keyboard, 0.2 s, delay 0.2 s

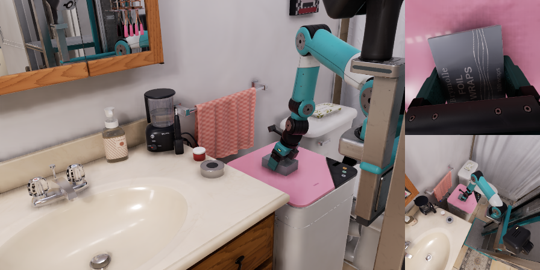R 276 651 1196, -25 93 28, 75 0 66, 79. Camera 679, -2 40 92, 100 5 0

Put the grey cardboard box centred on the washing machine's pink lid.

> x3
